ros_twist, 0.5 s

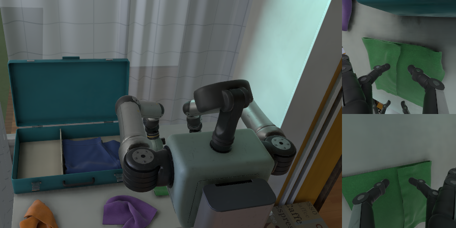R 526 -186 53, -37 -11 -92, -93 2 37, 43, tips 0 -31 145, 23 102 129, 0 29 147, -23 96 135. L 531 24 59, -36 -15 -92, 93 -2 -37, 39, tips 0 29 145, 23 -103 129, 0 -28 147, -23 -102 129. Base. Camera -677 455 1320, 75 -29 -59, -26 -96 13

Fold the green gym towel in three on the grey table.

right_twist: {linear: {x: 0.088, y: 0.002, z: 0.071}, angular: {x: 0.05, y: -0.47, z: 0.01}}
right_gripper: {position: 0.045}
right_thumb: {thumb_x: 0.000, thumb_y: 0.000, thumb_z: 0.000}
right_index: {index_x: 0.000, index_y: 0.000, index_z: 0.000}
right_middle: {middle_x: 0.000, middle_y: 0.000, middle_z: 0.000}
right_ring: {ring_x: 0.000, ring_y: 0.000, ring_z: 0.000}
left_twist: {linear: {x: 0.088, y: 0.000, z: 0.072}, angular: {x: 0.07, y: -0.47, z: 0.02}}
left_gripper: {position: 0.044}
left_thumb: {thumb_x: 0.000, thumb_y: 0.000, thumb_z: 0.000}
left_index: {index_x: 0.000, index_y: 0.000, index_z: 0.000}
left_middle: {middle_x: 0.000, middle_y: 0.000, middle_z: 0.000}
left_ring: {ring_x: 0.000, ring_y: 0.000, ring_z: 0.000}
cmd_vel: {linear: {x: 0.000, y: 0.000}, angular: {z: 0.000}}
